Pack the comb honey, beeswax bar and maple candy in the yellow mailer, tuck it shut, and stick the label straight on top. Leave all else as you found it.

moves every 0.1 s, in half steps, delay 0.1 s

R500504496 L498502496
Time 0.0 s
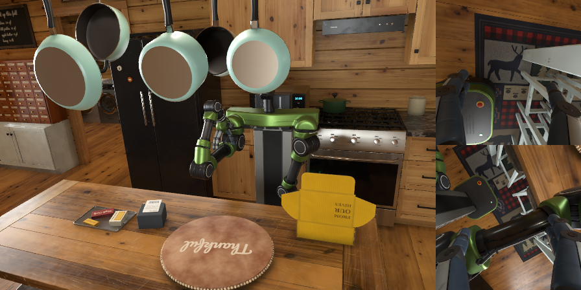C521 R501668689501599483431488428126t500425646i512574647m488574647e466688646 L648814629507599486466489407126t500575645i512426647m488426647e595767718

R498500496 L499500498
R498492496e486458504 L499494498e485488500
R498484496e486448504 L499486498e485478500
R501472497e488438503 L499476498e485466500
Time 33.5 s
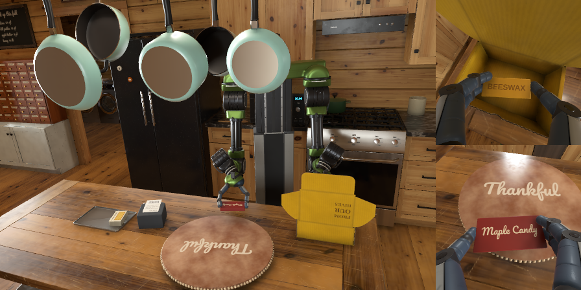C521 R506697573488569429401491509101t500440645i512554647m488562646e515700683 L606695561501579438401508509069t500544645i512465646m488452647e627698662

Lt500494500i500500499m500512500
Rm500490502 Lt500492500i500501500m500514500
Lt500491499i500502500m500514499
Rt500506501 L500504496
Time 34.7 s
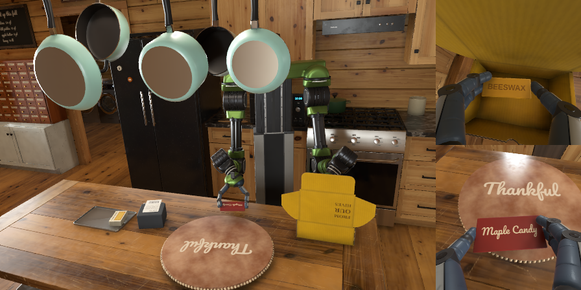C521 R506697573488569429401491509101t500440645i512554647m488562646e515700683 L609696550488579439405508530069t500544645i512464646m488452647e630694651

L508502477t500492499i500502500
Lt500491499m500514499
Lm500513499
Lm500512500
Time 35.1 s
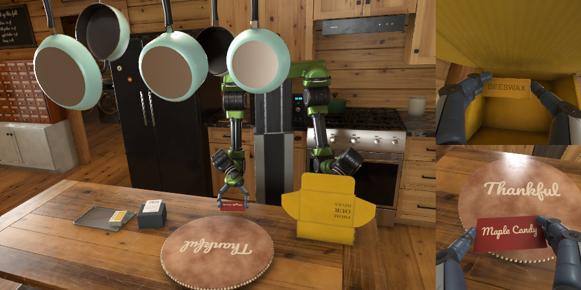C521 R506697574488569429401491509101t500440645i512554647m488562646e515700683 L610695547484579440407508535068t500544645i512465646m488453647e631692646

Lt500493500i500499500m500511500
Lt500494500m500510500
Lt500495500i500498500m500510500
L500508496t500495500m500509500
L500522496i500499500m500510500
L500542494t500493500i500501500m500513500
L496570491t500492500
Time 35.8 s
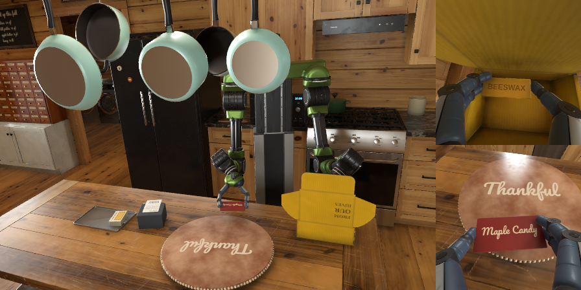C521 R506697573488569429401491509101t500440645i512554647m488562646e515700683 L610696547484579440407508535069t500544645i512464646m488452647e631692646

L495592487i500502500m500514499
L495604487t500491499m500512499
L497602488
L499584492497502499500t500492500m500511500
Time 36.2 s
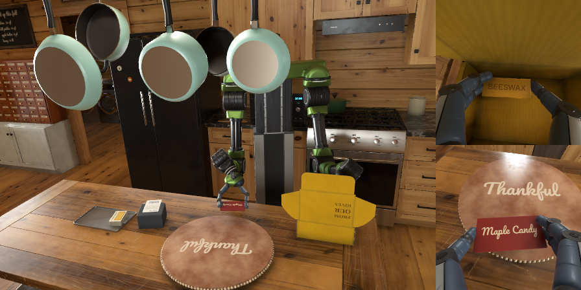C521 R506697574488569429401491509101t500440645i512554647m488562646e515700683 L609712545484579440407508535068t500544645i512465646m488452647e631694650

L500566494t500495500m500508500
L498544496t500499500m500503500
L498528496500500500500t500501500i500499500m500499500
Lt500503500i500497500m500498500
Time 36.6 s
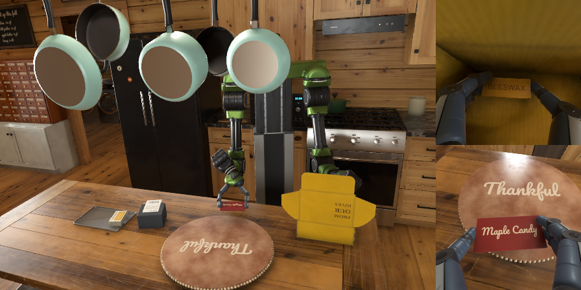C521 R506697573488569429401491509101t500440645i512554647m488562646e515700683 L609721544484578440407509536069t500544645i512466646m488452647e631695652

Lt500504500i500495500m500497500
Lt500505500i500494500m500496500
Lt500511500i500484500m500492500
Lt500511500m500495500
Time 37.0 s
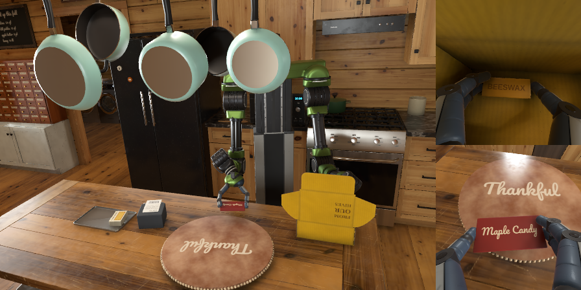C521 R506697574488569429401491509101t500440645i512554647m488562646e515700683 L609722545484578440407509536074t500547645i512462646m488449647e631695652

Lt500511500i500489500m500499500
Lm500504500
hold
hold
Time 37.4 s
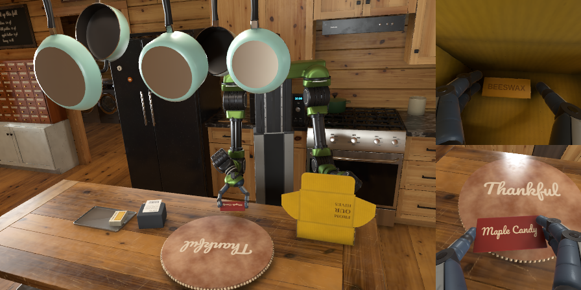C521 R506697574488569429401491509101t500440645i512554647m488562646e515700683 L609722545484578440407508536093t500557646i512448646m488446647e631695652

R511502506 L500498496t500502499m500501500
R523504519 L501484497t500501499
R544504538502502499500 L502458499t500499500
R564506555 L502434504t500496500
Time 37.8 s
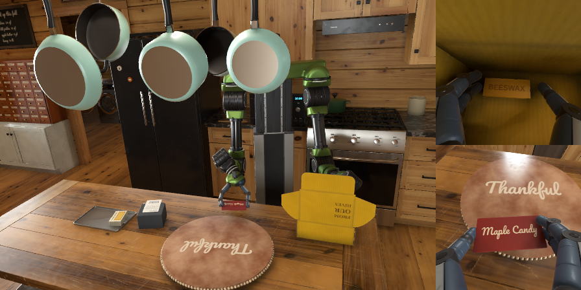C521 R509697577487569429401491509101t500440645i512554647m488562646e517701686 L609719545484578440407509536094t500558645i512448646m488447647e631695652

R585504573504504498500 L507412512500498500500t500495500
R598506584 L514400522498498501500t500496500
R605506590504504498500 L528404540497494503500
R606506592504502498500 L541416556493492505500
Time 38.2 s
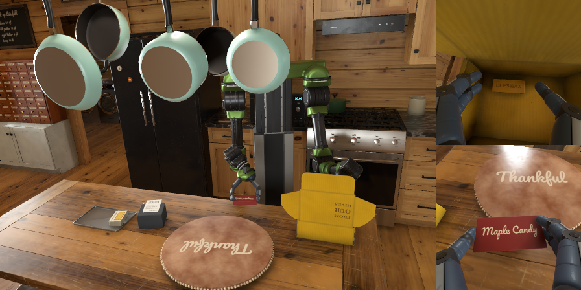C521 R523698588486571430401492511101t500440645i512554647m488562646e519701697 L611705548485578439407509535089t500554645i512448646m488447647e631694651

R606506592506504498500 L559438577490486506500
R606504592 L569454592486484508500
R607504583506504498500 L578468604484482509500
R605504569506504498500 L582472607485480511500
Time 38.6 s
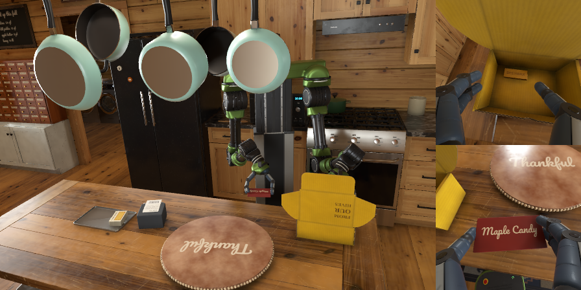C521 R541698605485572433401492513101t500440645i512554647m488562646e516700712 L621694561487573433404507527089t500554645i512448646m488447647e633697660

R604504535507504497500 L584476606485480511500
R601502497509506496500 L582478602484480509500
R600500454511508495500 L570480590486482508500
R599498421513510495500 L559484573490486506500
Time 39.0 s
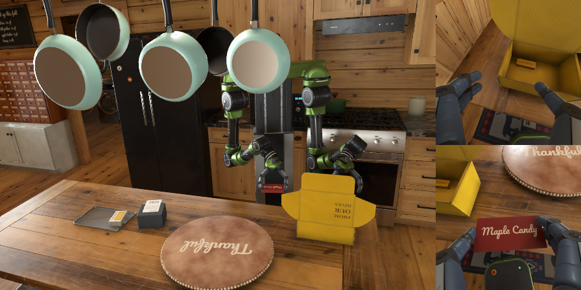C521 R559698610483575436402492517101t500440645i512554647m488562646e512700709 L636688580490565425401503515089t500554645i512448646m488447647e632701679

R597498401513512495500 L541490550493490505500
R597496390514512496500 L525496529
R595496386514512496500 L512500512498496501500
R595494386513512495500
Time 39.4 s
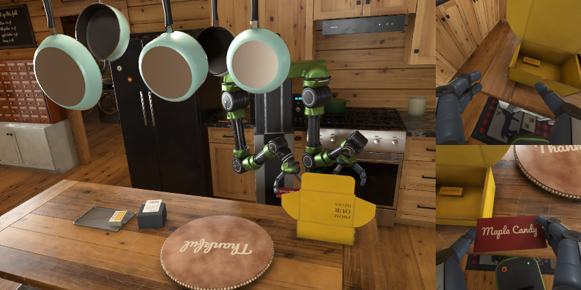C521 R575698594480580444403493523101t500440645i512554647m488562646e526701687 L642686589493562422400500509089t500554645i512448646m488447647e629701688

R593494387513510495500
R592494390511510495500 L499504498
R585496397511510495500
R576496407509510496500
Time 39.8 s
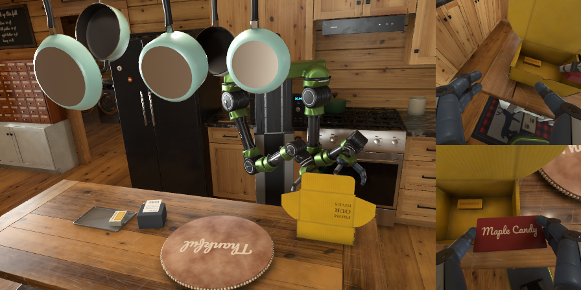C521 R591697575478585451405493530101t500440645i512554647m488562646e541694666 L643686589494562422400500509089t500554645i512448646m488447647e628701688

R559498428507506497500
R541500448506504498500
R522502469
hold
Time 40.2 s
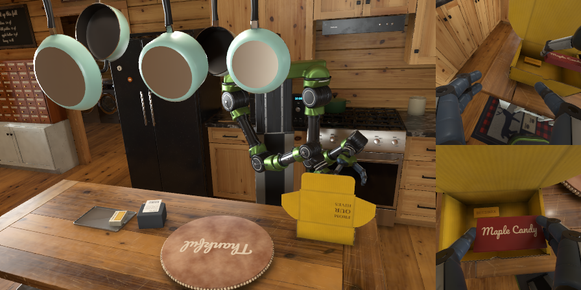C521 R601696564477587457406492534101t500440645i512554647m488562646e551684652 L643686589494562422400500509089t500554645i512448646m488447647e628701689

hold
hold
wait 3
L497502497
R497502497
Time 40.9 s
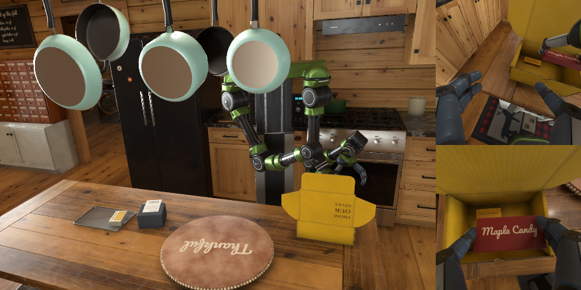C521 R602696563478587457406493533101t500440645i512554647m488562646e551684652 L643686589493562422400500509089t500554645i512448646m488447647e628701688

hold
hold
hold
R500518494502500499500
R499536492504500498500
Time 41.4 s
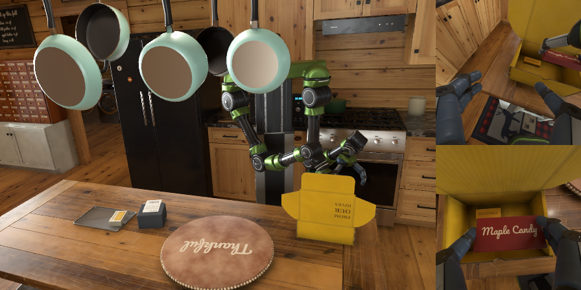C521 R601696563478587457406493533101t500440645i512554647m488562646e551684652 L643686589493562422400500509089t500554645i512448646m488447647e628701689

R497566488507502497500
R496588486509502496500
R496600486508500494500
R498600486508500494500
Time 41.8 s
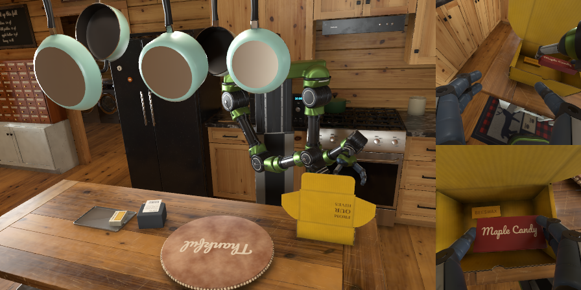C521 R601705562478589460406493534101t500440645i512554647m488562646e550685652 L643686589493562422400500509089t500554645i512448646m488447647e628701689

R498584490
R499566492504500498500t500506501m500491501
R500542494t500502500m500497500
R500526496t500499500i500501500m500501500
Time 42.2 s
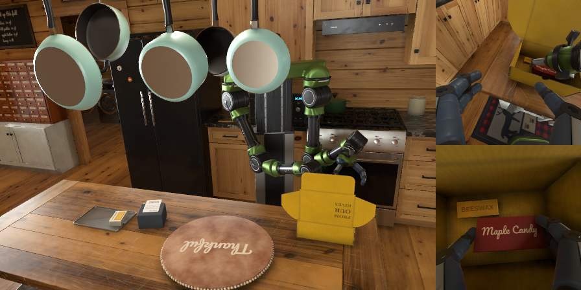C521 R601719561480591463406493534101t500440645i512554647m488562646e548686653 L643686589493562422400500509089t500554645i512448646m488447647e628701689

Rt500498500i500502500m500502500
Rt500497500i500504500m500503500
R498506496t500496500i500505500m500504500
Rt500493501i500511500m500506501
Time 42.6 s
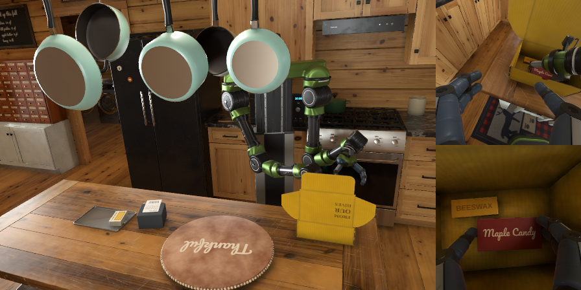C521 R601722561480591463406493534107t500437645i512556647m488565646e548686653 L643686589493562422400500509089t500554645i512448646m488447647e628701689

Ri500510500m500503501
Rm500500501
Rm500498500
Rt500501500
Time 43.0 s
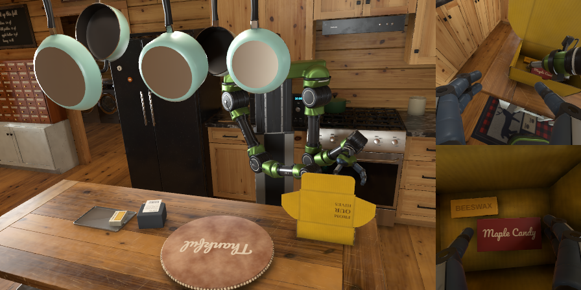C521 R601722561480591463406493534119t500431646i512567647m488568647e548686653 L643686589493562422400500509089t500554645i512448646m488447647e628701689

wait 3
R498494496
R499482498
R500458500
R501438502
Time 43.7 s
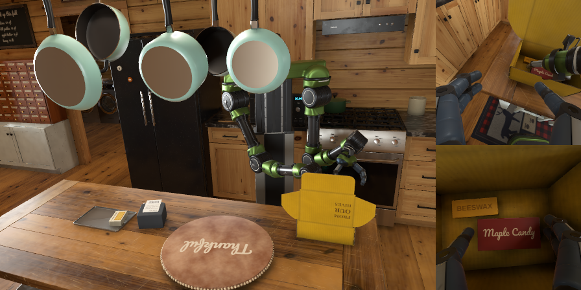C521 R601721561480591463406493534119t500432646i512567647m488568647e548686653 L643686589493562422400500509089t500554645i512448646m488447647e628701688

R498416505
R491406510500502500500t500501500m500499500
R471412514500506500500t500504501i500497501m500496501
R446428516501510502500t500501500i500501500m500499500
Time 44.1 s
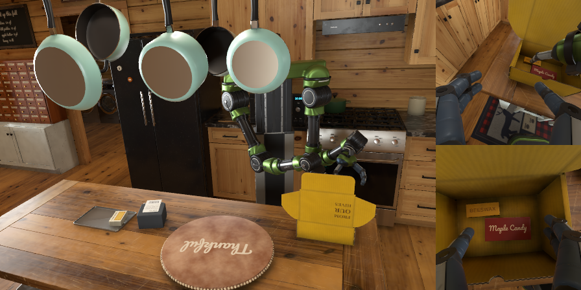C521 R601708562480591463406494534119t500432646i512567647m488568647e549685652 L643686589493562422400500509089t500554645i512448646m488447647e628701688

R416456516499514503500i500499500
R391478513499518503500i500500499
R373496512499520503500
R364502512497522503500
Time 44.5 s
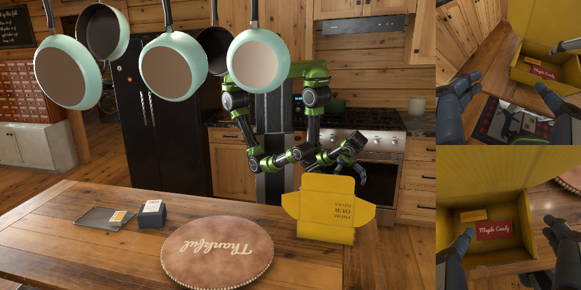C521 R586697566477590464409493542116t500433646i512566647m488566647e543688654 L643686589493562422400500509089t500554645i512448646m488447647e628701688

R359506511498522505500
R359508511498522505500
R359508511498522505500
R359508511498524505500
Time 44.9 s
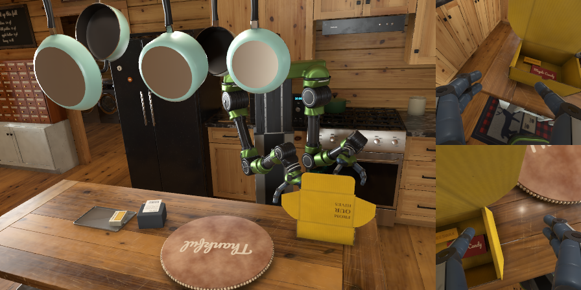C521 R562698568471589466416492553116t500433646i512566646m488566647e533693660 L643686589493562422400500509089t500554645i512448646m488447647e628701688

R359508511498524505500
R359508511498522505500
R359508511497522503500
R359508511497522503500
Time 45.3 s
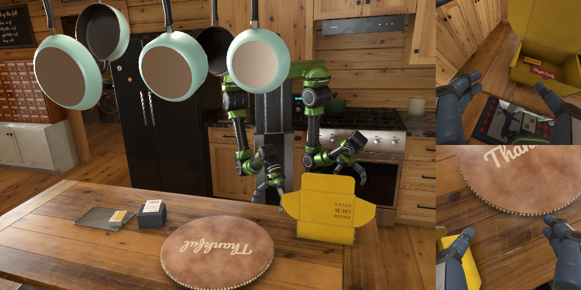C521 R538698571464588469424492564116t500433646i512566646m488566647e526696666 L643686589493562422400500509089t500554645i512448646m488447647e628701688

R359508511497522503500
R359508511498524505500
R359508511498524505500
R359508511498522505500
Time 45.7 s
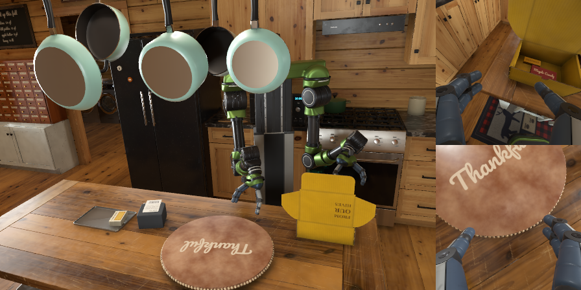C521 R517699573460587472432492573116t500433646i512566646m488566647e521697669 L643686589493562422400500509089t500554645i512448646m488447647e628701688

R359510511498522505500
R359508511498522505500
R359508511498522505500
R359508510495524504500
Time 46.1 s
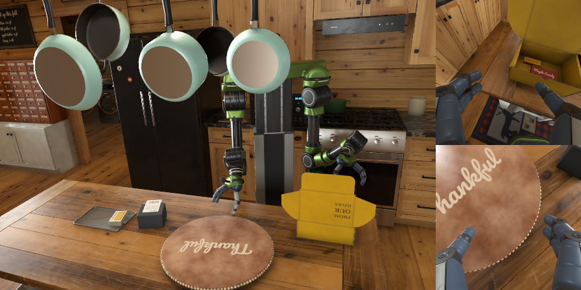C521 R490700576454586477443492582116t500433646i512566646m488566647e515698671 L643686589493562422400500509089t500554645i512448646m488447647e628701688

R359508511495522504500
R359508511497522503500
R359508511498522505500
R359508511498524505500
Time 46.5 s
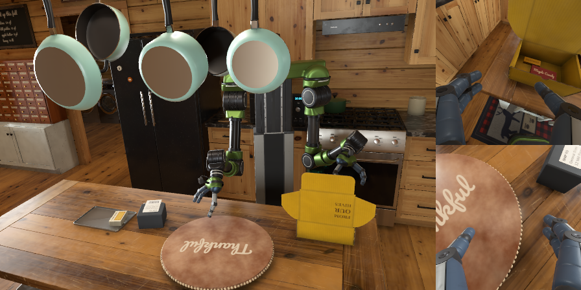C521 R469700578450585481453493588116t500433646i512566646m488566647e511697670 L643686589493562422400500509089t500554645i512448646m488447647e628701688

R360506513498524505500
R361506515497522503500
R361506520495522504500
R361508526495522504500
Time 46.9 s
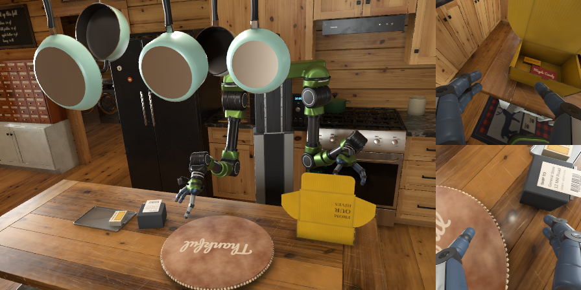C521 R442701581446583487467493594116t500433646i512566646m488566647e502695667 L643686589493562422400501509089t500554645i512448646m488447647e628701688

R364506533496524506500
R366506537498524505500
R366506541498524505500
R366508541497522503500
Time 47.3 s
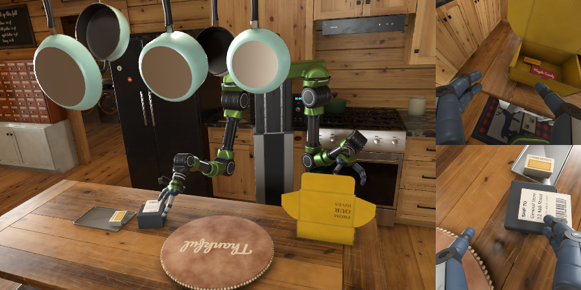C521 R418702587443582493481495598116t500433646i512566646m488566647e494692665 L642686589493562422400501509089t500554645i512448646m488447647e628701688

R366508543497522503500
R366506543498522505500
R366506543498524505500
R370506542498524505500
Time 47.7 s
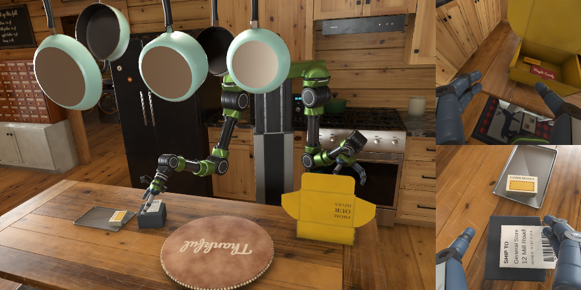C521 R398702594441581499492496600116t500433646i512566646m488566647e486689664 L642686589493562422400501509089t500554645i512448646m488447647e628701688

R379506538497522503500
R395504533497518503500
R419504523497514503500
R442504516
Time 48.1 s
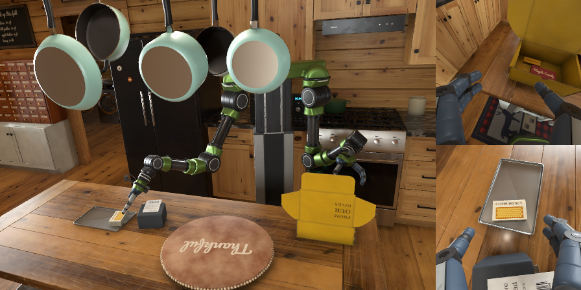C521 R377703602440580505505497600116t500433646i512566646m488566647e476684663 L642686589494562422400501509089t500554645i512448646m488447647e628701688

R468504507499506503500
R486502502
hold
R501502497500500500500
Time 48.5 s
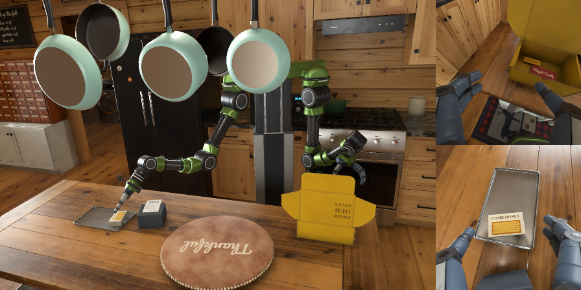C521 R370703604439579507510498600116t500433646i512566646m488566647e472681662 L642686589494562422400501509089t500554645i512448646m488447647e628701688

R501502497
hold
R494510496
R487524495
R475544493500498500500
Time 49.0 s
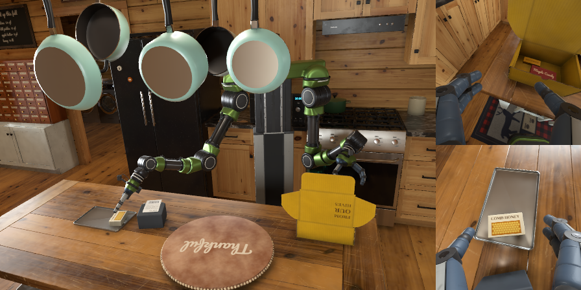C521 R369704604439579507510498600116t500433646i512566646m488566647e472681662 L642686589494562422400501509089t500554645i512448646m488447647e628701688

R464564491
R464576491
R473576492
R487566495
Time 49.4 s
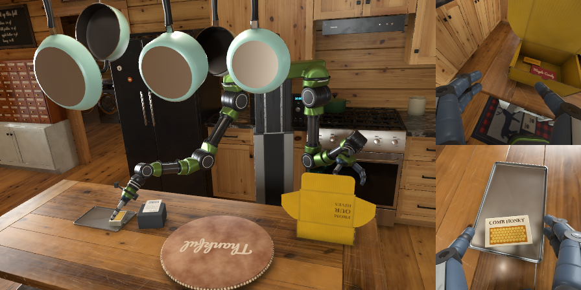C521 R363716603439579507509498600116t500433646i512566646m488566647e469679662 L642686589494562422400501509089t500554645i512448646m488447647e628701688

R494550496
R498534496
hold
hold
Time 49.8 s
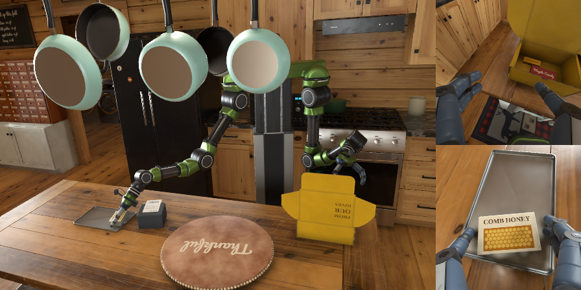C521 R363722603439579507509498600116t500433646i512566646m488566647e469679662 L642686589494562422400501509089t500554645i512448646m488447647e628701688

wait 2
Rt500504500i500495500m500496500
Rt500512500i500488500m500488500
Ri500488500m500488500
Rt500511500i500488500m500489500
